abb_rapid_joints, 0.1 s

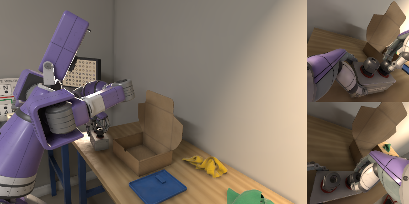R joints 128 -9 -100 111 -96 111 -18, 348 82 110, 0 0 -100, 72 -70 0, 33, tips 16 22 125, 24 70 125, 6 71 125, -10 40 66. L joints 2 65 1 123 112 -34 4, 364 168 46, -17 -82 -54, -98 21 0, 70, tips 15 -4 125, 24 -90 126, 6 -89 125, -10 -43 55. Torso joints 412. Base. Camera -155 -968 626, 61 74 -29, 78 -62 6
T_ROB_R: MoveAbsJ [128.1,-8.8,-100.0,111.0,-95.6,110.8,-18.2], vmax, fine, tool0;
T_ROB_R: g_MoveTo 33.1;
T_ROB_R: Set_thumb [15.5,22.4,124.8];
T_ROB_R: Set_index [23.9,70.3,125.5];
T_ROB_R: Set_middle [6.5,70.7,125.4];
T_ROB_R: Set_ring [-9.8,40.0,66.2];
T_ROB_L: MoveAbsJ [2.4,64.9,1.3,123.1,111.9,-34.4,4.4], vmax, fine, tool0;
T_ROB_L: g_MoveTo 70.1;
T_ROB_L: Set_thumb [15.3,-4.4,124.6];
T_ROB_L: Set_index [23.9,-89.6,125.7];
T_ROB_L: Set_middle [6.0,-89.4,125.0];
T_ROB_L: Set_ring [-9.9,-43.3,55.5];
Set_torso [411.6];
Set_base [0.0,0.0,0.0];

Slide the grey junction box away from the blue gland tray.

T_ROB_R: MoveAbsJ [127.4,-6.8,-99.1,115.1,-100.7,110.5,-25.0], vmax, fine, tool0;
T_ROB_R: g_MoveTo 30.6;
T_ROB_R: Set_thumb [15.3,22.6,124.6];
T_ROB_R: Set_index [23.9,65.3,125.5];
T_ROB_R: Set_middle [6.5,71.7,125.4];
T_ROB_R: Set_ring [-9.8,40.0,66.3];
T_ROB_L: MoveAbsJ [2.2,65.3,1.8,123.3,111.9,-34.3,4.8], vmax, fine, tool0;
T_ROB_L: g_MoveTo 55.6;
T_ROB_L: Set_thumb [17.1,-36.6,120.6];
T_ROB_L: Set_index [23.1,-74.9,125.7];
T_ROB_L: Set_middle [5.3,-73.5,122.2];
T_ROB_L: Set_ring [-9.9,-43.3,55.4];
Set_torso [409.9];
Set_base [-0.2,-0.1,0.0];
